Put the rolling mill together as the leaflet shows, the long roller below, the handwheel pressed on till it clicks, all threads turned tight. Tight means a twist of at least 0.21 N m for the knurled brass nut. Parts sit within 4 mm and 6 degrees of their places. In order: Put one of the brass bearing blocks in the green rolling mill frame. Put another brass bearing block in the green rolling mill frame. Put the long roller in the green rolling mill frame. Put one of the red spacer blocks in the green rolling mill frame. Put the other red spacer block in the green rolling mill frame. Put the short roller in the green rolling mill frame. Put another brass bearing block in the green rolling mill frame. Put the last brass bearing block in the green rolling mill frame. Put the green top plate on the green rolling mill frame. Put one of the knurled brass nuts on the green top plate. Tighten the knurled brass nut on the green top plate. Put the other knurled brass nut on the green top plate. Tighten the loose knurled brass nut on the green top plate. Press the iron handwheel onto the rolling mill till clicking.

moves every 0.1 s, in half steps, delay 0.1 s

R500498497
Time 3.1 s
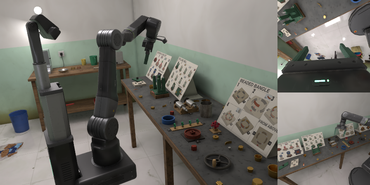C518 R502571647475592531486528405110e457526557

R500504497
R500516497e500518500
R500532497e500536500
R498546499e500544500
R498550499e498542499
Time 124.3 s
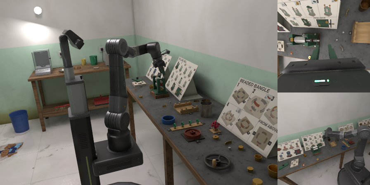C518 R533611694526591534536523410029e461542604

B499462506
B499472504
B499483503
hold
hold
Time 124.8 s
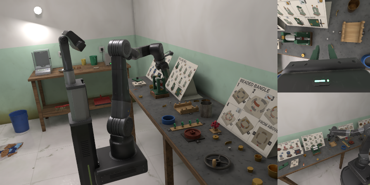C518 R536611678525591534538523411029e465542586

hold
hold
hold
R512504473498498495503
R526510446497496489500
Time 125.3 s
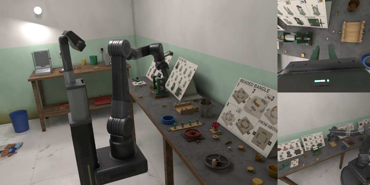C518 R536611679525591534538523411029e465542586

R539512421495496484500
R545516406494496481500
R551516396493494478500
R552518394493494478500
R551518396492494477500
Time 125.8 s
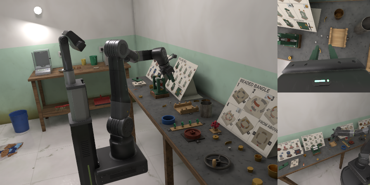C518 R547615655538587531546511412032e460541574

R551518396489496478500
R551518396488496480500
R551520396488496480500
R552518394488496480500
R552518394487496482500
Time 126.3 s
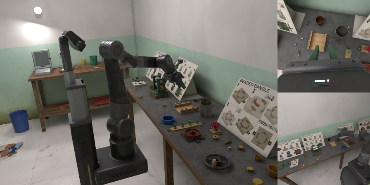C518 R561621628552581526551494414032e455541569

R552518394486496484500
R550518397483496484500
R544516408484498487500
R538516420485500490500
R533514429485500494500
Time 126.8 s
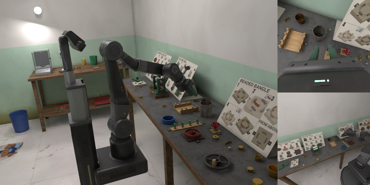C518 R573625601562577518552477418032e457541570

R530512434485498499500
R536514424485498503500
R541520409485496508500
R543524398484494514500
R543524396483494518500
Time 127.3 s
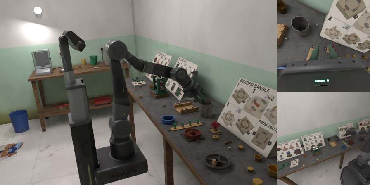C518 R581629583560579510555468423032e464541572

R543524396486494522500
R542524395489492526500
R539522396490492527500
R539522396490492528500
R538524398491490529500
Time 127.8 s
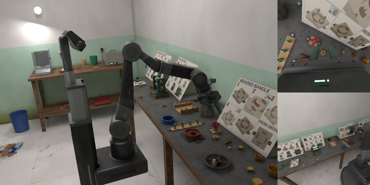C518 R593636552540592504568473431032e490546568

R539524401493490530500
R532518413494492528500
R526514425494494524500
R522514437496494520500
R520518441497494519500
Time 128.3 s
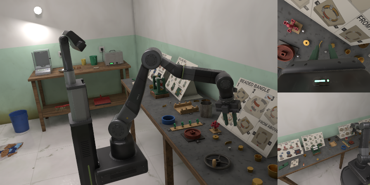C518 R602642529515599501578489438032e513557559

R519532442497494519500
R517544446497494519500
R512556465498496512500
R503556486
R498534499500500500500
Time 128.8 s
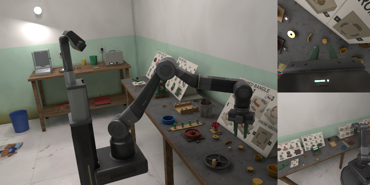C518 R607652516500600500582500442032e526567553

R497510501
hold
hold
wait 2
R498498504
R497496505
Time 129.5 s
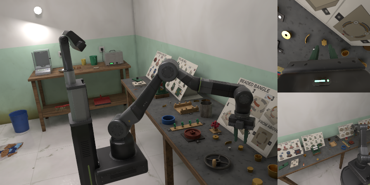C518 R607656516500600500582500442032e527568552

hold
hold
hold
R502518501
R506534501
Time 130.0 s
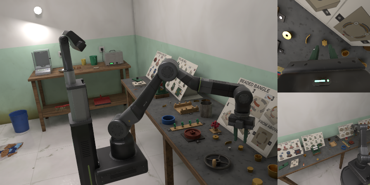C518 R607657516500600500582500442032e527569552

R504534502
R499522502
R497514501
R500512500
R500508500
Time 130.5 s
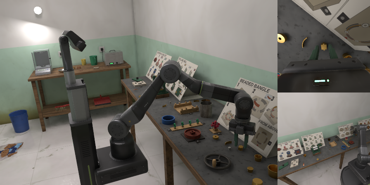C518 R608664516500600500582500442032e530571552

hold
hold
R496498503500500500468
hold
hold
hold
